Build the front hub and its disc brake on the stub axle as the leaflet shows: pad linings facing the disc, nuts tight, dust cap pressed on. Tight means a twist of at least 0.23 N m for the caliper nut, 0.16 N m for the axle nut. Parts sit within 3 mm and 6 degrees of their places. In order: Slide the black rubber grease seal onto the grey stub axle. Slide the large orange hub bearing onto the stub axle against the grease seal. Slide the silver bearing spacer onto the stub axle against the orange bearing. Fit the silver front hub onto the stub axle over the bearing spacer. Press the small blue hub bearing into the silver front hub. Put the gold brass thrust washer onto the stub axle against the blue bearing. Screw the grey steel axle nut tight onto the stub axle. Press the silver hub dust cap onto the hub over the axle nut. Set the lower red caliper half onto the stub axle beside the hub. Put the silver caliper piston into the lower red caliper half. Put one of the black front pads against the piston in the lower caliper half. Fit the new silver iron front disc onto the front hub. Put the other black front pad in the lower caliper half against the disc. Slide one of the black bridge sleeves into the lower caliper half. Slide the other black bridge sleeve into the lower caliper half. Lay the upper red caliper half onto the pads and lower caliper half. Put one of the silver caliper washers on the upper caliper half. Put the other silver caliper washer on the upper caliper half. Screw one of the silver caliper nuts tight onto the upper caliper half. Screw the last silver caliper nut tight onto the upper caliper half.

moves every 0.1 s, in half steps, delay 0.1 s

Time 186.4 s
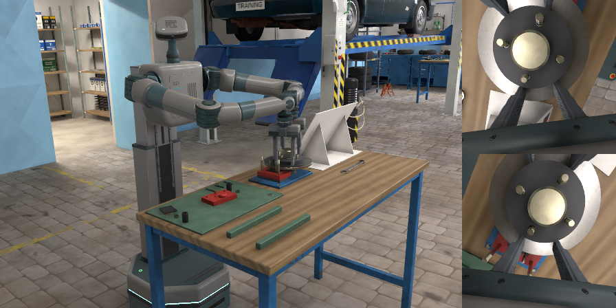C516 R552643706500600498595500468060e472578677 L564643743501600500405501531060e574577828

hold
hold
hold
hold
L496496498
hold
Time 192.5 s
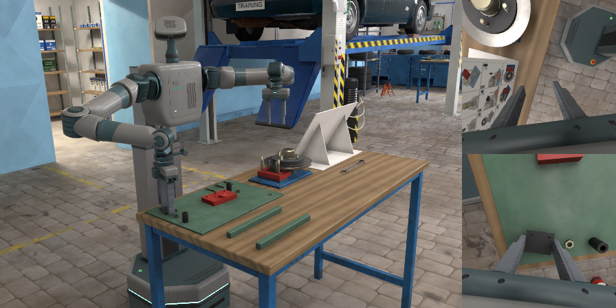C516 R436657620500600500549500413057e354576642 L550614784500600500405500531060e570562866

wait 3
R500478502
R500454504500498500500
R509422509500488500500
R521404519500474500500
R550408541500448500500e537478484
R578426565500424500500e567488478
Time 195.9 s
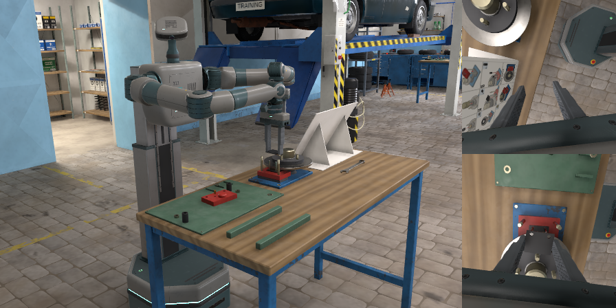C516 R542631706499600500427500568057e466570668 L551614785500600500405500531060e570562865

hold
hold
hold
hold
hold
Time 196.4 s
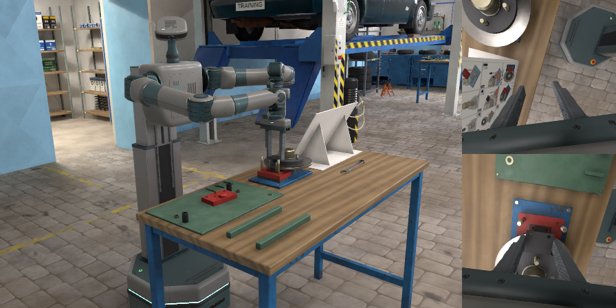C516 R542635706500600500426500567057e466571668 L551614785500600500405500531060e570562865

R496498500
hold
R494498500
R494498498
hold
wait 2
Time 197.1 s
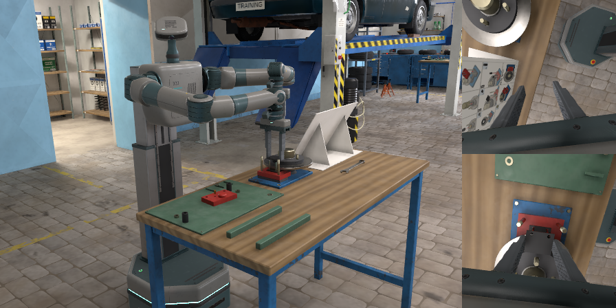C516 R542635705500600500426500567057e465571668 L551614785500600500405500531060e570562865

hold
R496500502
R496504502500498500500
R498508502
R498510502
R498512500
R496512500
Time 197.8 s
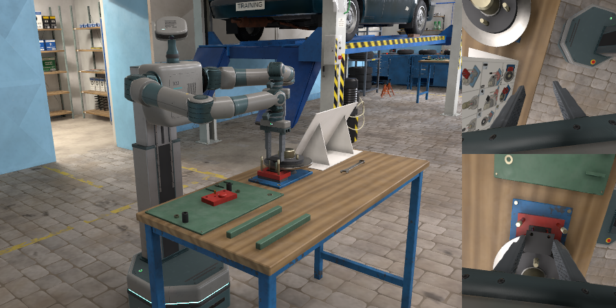C516 R542637706499600500425500566057e465572668 L551614785500600500405500531060e570562865

R496514500
R496512500
R496514500
R498512500
R498514500
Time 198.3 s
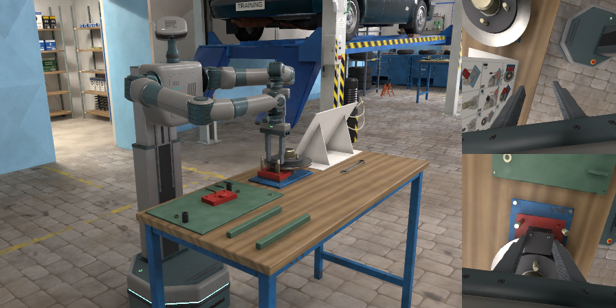C516 R542640705499600500425500566057e465574668 L551614785500600500405500531060e570562865

R498514500
hold
R496506500
R496500500
hold
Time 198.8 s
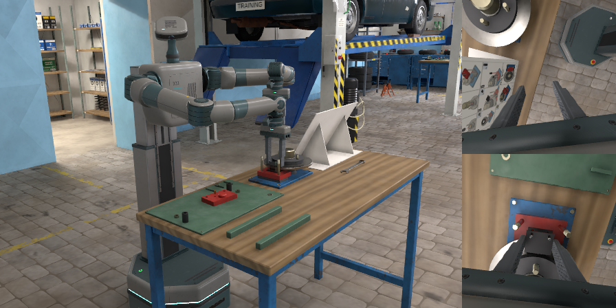C516 R542643706500600500425500566057e465575668 L551614785500600500405500531060e570562865

hold
R498498500500500500514
R498498500500500500509
hold
hold
hold
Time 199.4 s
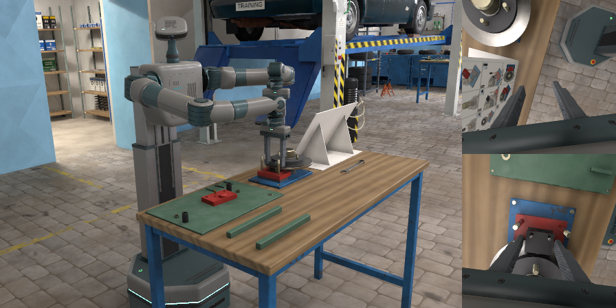C516 R542643705500600500425500566066e465575668 L551614785500600500405500531060e570562865

R496498500
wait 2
R496480500
R498460500
R498430500
R492412498
R463412478
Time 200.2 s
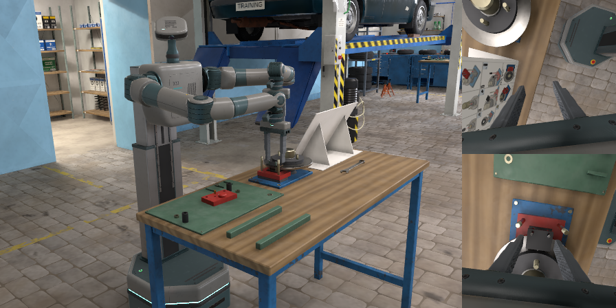C516 R542636705500600500425500566066e465573668 L551614784500600500405500531060e570562865

R431424454
R398448430
R379472416500500500468
R371504412
R371532414
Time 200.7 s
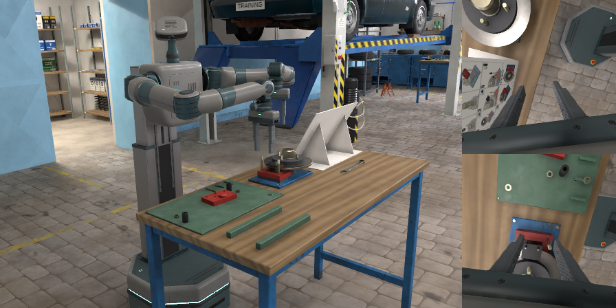C516 R527625695501600499425501566048e454566657 L551614784500600500405500531060e570562865

R373554416
R377562418
R386562425
R398560432
R413556443
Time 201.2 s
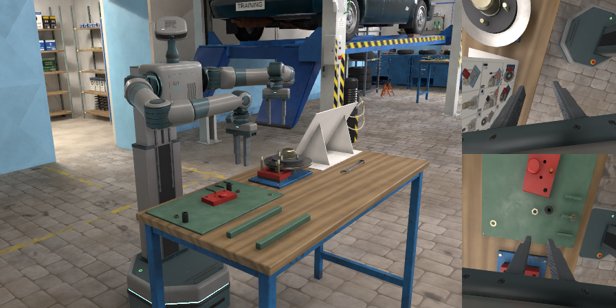C516 R502636677501600499425501566034e424573642 L551614784500600500405500531060e570562866

R429552454
R446546465 L498498500
R461540476
R477526485
hold
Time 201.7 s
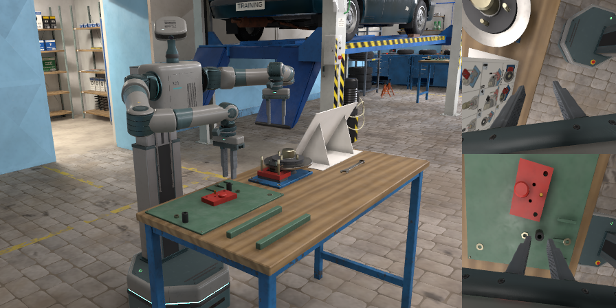C516 R491645670500600500425500566034e412577639 L551614784500600500405500531060e570562865

hold
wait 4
R500498502
hold
hold
hold
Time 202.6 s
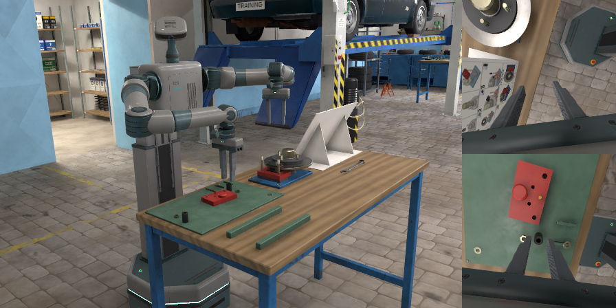C516 R491646670500600500425500566034e412578639 L551614784500600500405500531060e570562865

hold
R498514502500494500500
R500530502500486500500
R500540502
R500536502
R498528500
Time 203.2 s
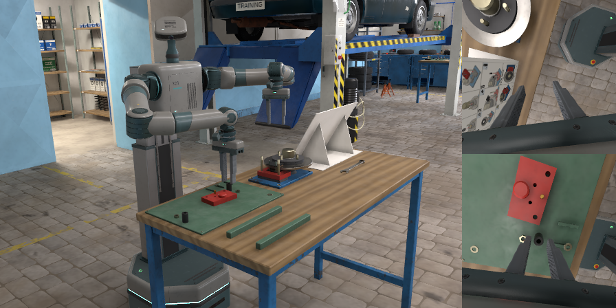C516 R491650670500600500421500562034e412580639 L551614784500600500405500531060e570562865

R496520502
hold
hold
R498500500
R498500500500500500478
